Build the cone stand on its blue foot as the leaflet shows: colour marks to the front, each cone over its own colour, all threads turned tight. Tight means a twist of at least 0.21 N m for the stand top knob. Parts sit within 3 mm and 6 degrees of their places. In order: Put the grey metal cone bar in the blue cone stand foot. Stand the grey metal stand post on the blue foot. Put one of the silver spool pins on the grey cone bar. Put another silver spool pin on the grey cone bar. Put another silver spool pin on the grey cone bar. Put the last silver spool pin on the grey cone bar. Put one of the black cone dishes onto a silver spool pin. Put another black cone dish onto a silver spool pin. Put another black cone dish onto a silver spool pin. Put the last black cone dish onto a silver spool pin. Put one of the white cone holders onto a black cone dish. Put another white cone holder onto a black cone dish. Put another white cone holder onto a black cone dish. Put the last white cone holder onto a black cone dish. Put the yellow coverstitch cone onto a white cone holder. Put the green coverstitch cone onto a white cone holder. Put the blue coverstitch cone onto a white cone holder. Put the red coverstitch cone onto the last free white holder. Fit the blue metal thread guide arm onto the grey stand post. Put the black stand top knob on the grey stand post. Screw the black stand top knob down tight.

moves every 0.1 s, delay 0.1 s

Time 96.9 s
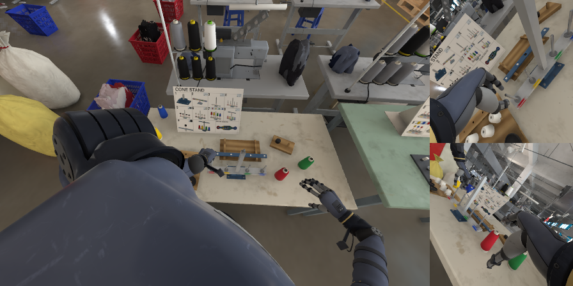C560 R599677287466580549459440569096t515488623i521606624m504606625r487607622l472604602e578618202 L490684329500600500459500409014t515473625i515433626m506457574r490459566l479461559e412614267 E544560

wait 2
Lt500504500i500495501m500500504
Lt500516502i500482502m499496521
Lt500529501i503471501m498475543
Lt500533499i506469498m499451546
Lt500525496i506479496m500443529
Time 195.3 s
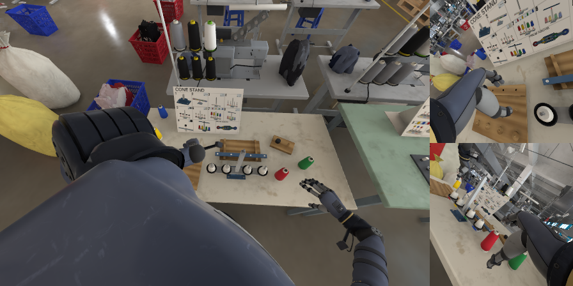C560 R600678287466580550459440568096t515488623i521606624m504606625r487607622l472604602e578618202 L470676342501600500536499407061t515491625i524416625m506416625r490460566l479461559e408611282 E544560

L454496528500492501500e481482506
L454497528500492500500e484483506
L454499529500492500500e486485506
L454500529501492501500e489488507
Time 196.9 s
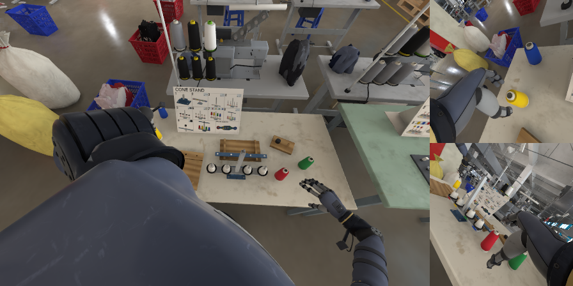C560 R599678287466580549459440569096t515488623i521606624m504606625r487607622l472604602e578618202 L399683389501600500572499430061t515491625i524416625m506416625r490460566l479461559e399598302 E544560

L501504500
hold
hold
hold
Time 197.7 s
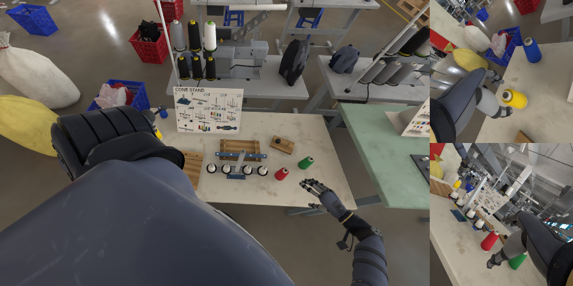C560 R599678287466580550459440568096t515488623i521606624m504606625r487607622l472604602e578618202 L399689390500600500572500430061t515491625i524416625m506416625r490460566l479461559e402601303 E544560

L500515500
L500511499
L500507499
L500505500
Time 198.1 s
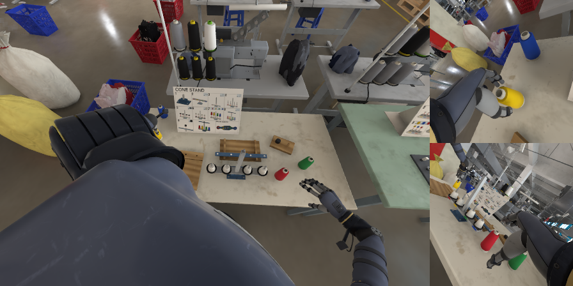C560 R599678287466580549459440569096t515488623i521606624m504606625r487607622l472604602e578618202 L399696390500600500572500430061t515491625i524416625m506416625r490460566l479461559e406604304 E544560

hold
hold
hold
Lt500496500i500505500m500505500
hold
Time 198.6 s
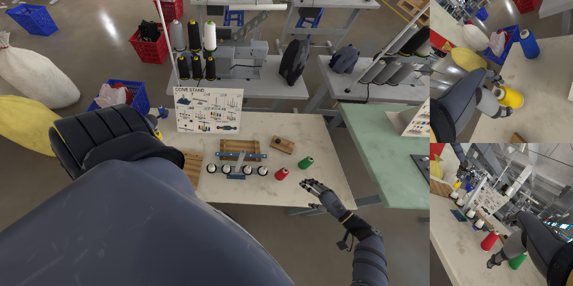C560 R599678287466580549459440569096t515488623i521606624m504606625r487607622l472604602e578618202 L399696390500600500572500430061t515491625i524416625m506416625r490460566l479461559e407605305 E544560

Li500505500m500505500
Lt500496500i500505500m500505500
Li500505500m500505500
Lt500496500i500505500m500505500
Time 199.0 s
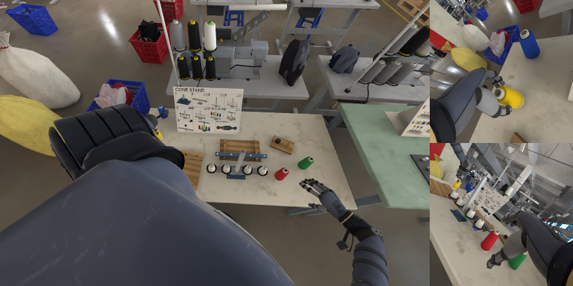C560 R599678287466580549459440569096t515488623i521606624m504606625r487607622l472604602e578618202 L399696390500600500572500430051t515487625i524422625m506422625r490460566l479461559e407605305 E544560

Lt500496500i500505500m500505500
Lt500496500i500505500m500505500
Lt500495500i500505500m500505500
Lt500499500i500501500m500501500
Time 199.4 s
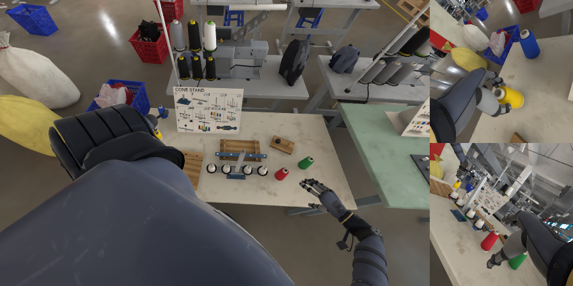C560 R599678287466580549459440569096t515488623i521606624m504606625r487607622l472604602e578618202 L399696390500600500572500430040t515483625i524428626m506428625r490460566l479461559e407605305 E544560

Lt500493499i499502500m500502499r500500499
Lt500487498i499504499m500504498r500500497l500499498
Lt501484497i499507499m500506498l501500497
Li499507498m500507498r500500497
L501495499t501484497i499509498m500509498r500500497l501499497
L503487498500501500500r500500497l501500497e488492497
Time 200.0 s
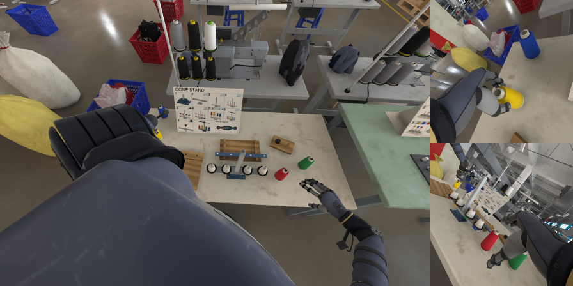C560 R599678287466580549459440569096t515488623i521606624m504606625r487607622l472604602e578618202 L399696390500600500572500430038t515481625i524429626m506428625r490460563l479461557e407605305 E544560

L510479495500503500500t501489498i500506499m500507498r500500497
L521475489500505500500r500500497l500500498
L531474484500507500500t501487498i499507499l500499498
L537476480499508500500t501485498m500507498r500499498
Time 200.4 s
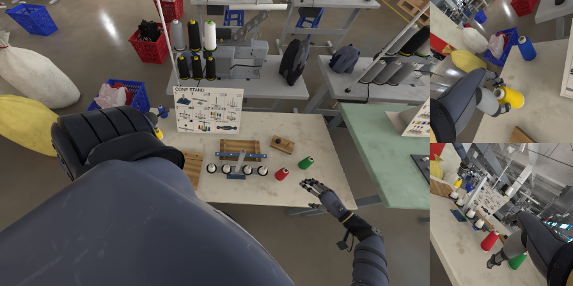C560 R600677287466580549459440569096t515488623i521606624m504606625r487607622l472604602e578618202 L404688387500600501569501427038t515482625i524429625m506429625r491460559l479461554e401601301 E544560

L540478479500509499500t501483497i499508499m500508498l500499499
L542479478500510499500i499508498r499499499l500499499e490492489
L542480477499511500500t501484497r499499499
L542481477499512500500l500499499
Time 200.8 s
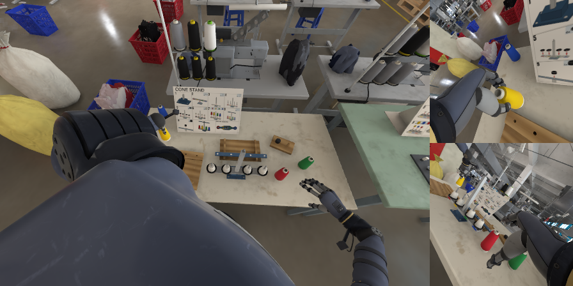C560 R599678287466580549459440569096t515488623i521606624m504606625r487607622l472604602e578618202 L421678378500600501558500419038t515481625i524429626m506429625r490459558l479459552e396598294 E544560

L543483477500513500500
L543483476500513500500r500499499l500499499e497497497
L543483476499513499500e498497501
L543484477499513499500e500500502
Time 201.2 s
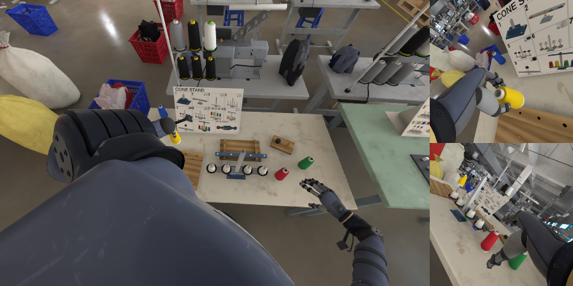C560 R599678287466580549459440569096t515488623i521606624m504606625r487607622l472604602e578618202 L440670368499600501542501409037t515482625i524430625m506429625r490459557l478458551e395597292 E544560

L543485476500513500500e503503503
L543485476500514500500e505505505
L544486476500514500500e507507506
L544487476500513499500e511510507
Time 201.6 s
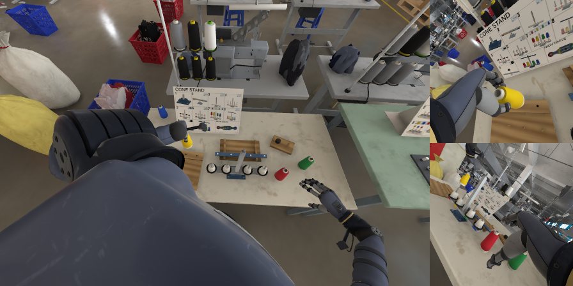C560 R599677287466580549459440569096t515488623i521606624m504606625r487607622l472604602e578618202 L459663357500600500522500403037t515482625i524430625m506429625r490458556l478458551e396598293 E544560

L544488476499513499500e514513507
L544489475499513500500e517516507
L544491475500512500500e521518506
L545492476500512500500
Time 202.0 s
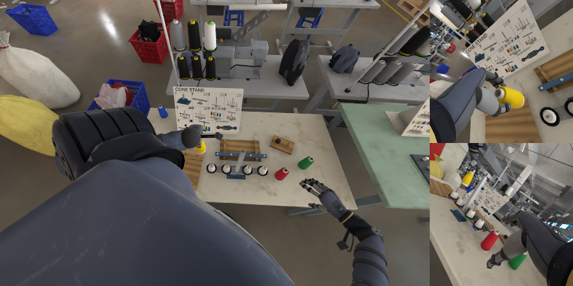C560 R599677287466580549459440569096t515488623i521606624m504606625r487607622l472604602e578618202 L479658346500600500502500400037t515482625i524430625m506429625r490458556l478458551e402604296 E544560

L545495476499512500500
L546497475500511499500
L543501477500509499500
L537506481500507500500e528516499
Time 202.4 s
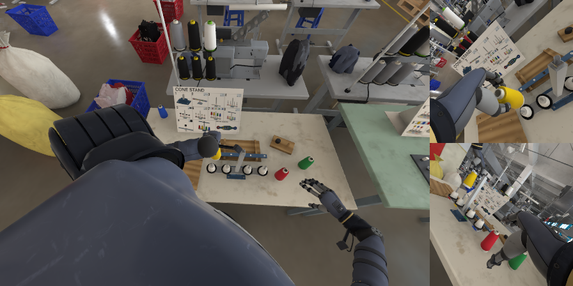C560 R599678287466580549459440569096t515488623i521606624m504606625r487607622l472604602e578618202 L498656335500600500485500401037t515482625i524430625m506429625r490458556l478458551e415613297 E544560

L527511486499506500500e520510500
L516513492499504499500e510506498
L506512496500502499500e503503498
L501508498
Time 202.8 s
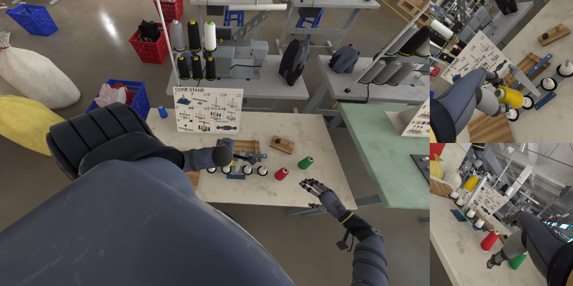C560 R599678287466580550459440568096t515488623i521606624m504606625r487607622l472604602e578618202 L511660329500600500476500403038t515482625i524430625m506429625r490458556l478458551e424619296 E544560

L500504499
L500502500
hold
hold
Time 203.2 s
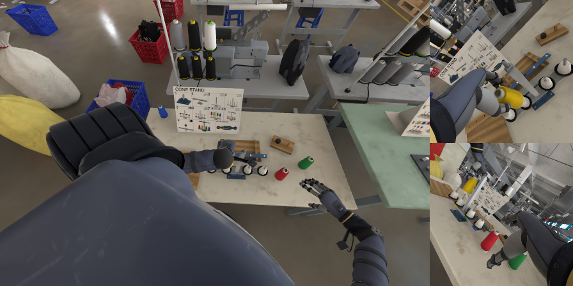C560 R599677287466580549459440569096t515488623i521606624m504606625r487607622l472604602e578618202 L511662328500600500476500403038t515482625i524430625m506429625r490458556l478458551e424619295 E544560

hold
hold
L500503501499500500500
L501507501
L501508501
